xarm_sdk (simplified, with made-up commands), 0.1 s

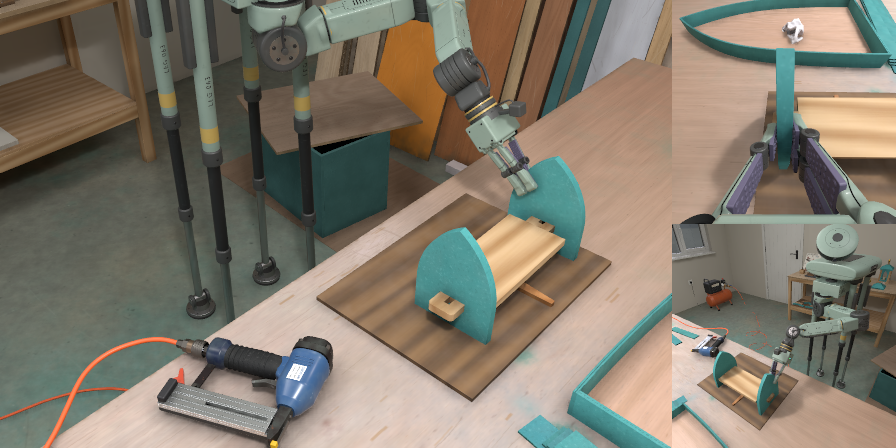R 858 132 136, 72 13 -68, 16 -99 -1, 15. Base. Camera 1542 -861 884, -64 49 -59, 62 79 0
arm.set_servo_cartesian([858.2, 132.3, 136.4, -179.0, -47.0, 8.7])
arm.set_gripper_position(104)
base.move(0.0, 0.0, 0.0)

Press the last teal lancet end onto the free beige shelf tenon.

arm.set_servo_cartesian([860.4, 120.4, 136.4, -180.0, -47.0, 9.0])
arm.set_gripper_position(0)
